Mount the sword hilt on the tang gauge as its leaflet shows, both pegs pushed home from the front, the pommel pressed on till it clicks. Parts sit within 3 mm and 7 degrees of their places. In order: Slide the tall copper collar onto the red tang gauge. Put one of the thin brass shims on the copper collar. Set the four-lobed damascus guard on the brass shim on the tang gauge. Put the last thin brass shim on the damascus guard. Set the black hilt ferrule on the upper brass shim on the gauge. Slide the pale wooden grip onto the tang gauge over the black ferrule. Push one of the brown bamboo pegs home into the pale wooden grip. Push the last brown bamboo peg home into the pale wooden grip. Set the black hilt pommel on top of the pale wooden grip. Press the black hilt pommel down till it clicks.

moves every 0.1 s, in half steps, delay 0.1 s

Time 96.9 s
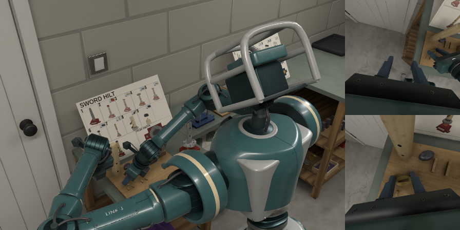C533 R451739496453586520539500592040e534654518 L430699456476592531579500562048e436654365

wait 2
R500488500501496498500
R502470501501490498500
R506458506500478500500
R515460511500468500500
R520466516500462500500
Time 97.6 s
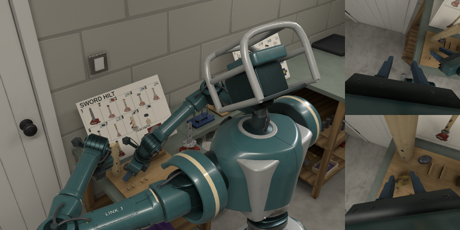C533 R453733497452586514528500596040e536650520 L430699456476592531579500562048e436654365

R524470518500462500500e539472536
R526472519498462499500e541470533
R527474518498462499500
R527474520500462500500
R529474522500462500500
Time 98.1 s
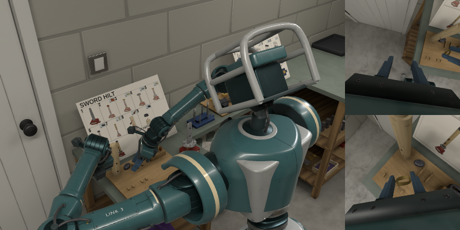C533 R459725502450586496492500600040e547643530 L430699456476592531579500562048e436654365

R529474522500460500500
R529476522500460500500
R529476522501462498500
R529476522501462498500
R530476520500460500500
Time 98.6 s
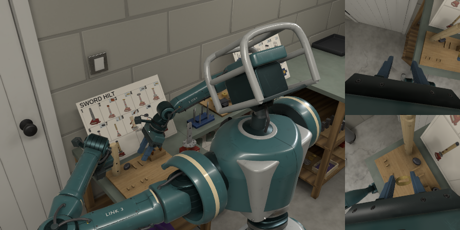C533 R467717508455586478458500591040e560644538 L430699456476592531579500562048e436654365

R532476521500462500500
R531476523500462500500
R531474523500462500500
R532476521500462500500
R532476521501462498500
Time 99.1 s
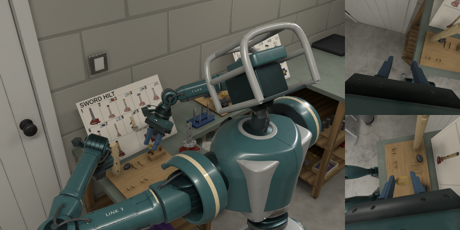C533 R476710514465586463428501570040e568649542 L430699456476592531579500562048e436654365

R531474523501460498500
R531474523500460500500
R533476524500462500500
R533478524500462500500
R533478524500462500500e494488499
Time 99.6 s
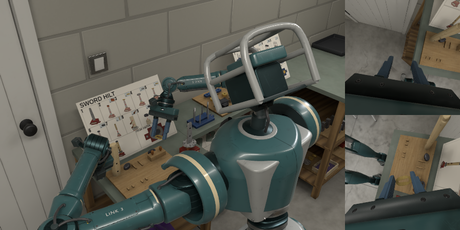C533 R485703520480586453408500539040e570649543 L430699456476592531579500562048e436654365

R534480525501462498500
R535480527501462498500
R535482527500462500500
R535484527500462500500
R537486528501462498500
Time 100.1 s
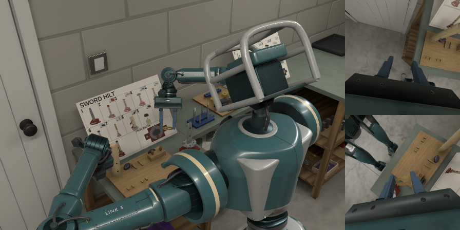C533 R494698528498586449400500504040e569647543 L430699456476592531579500562048e436653365

R539488529501462498500
R538490531500462500500
R539492532500462500500
R538496531501462498500
R539500532501462498500
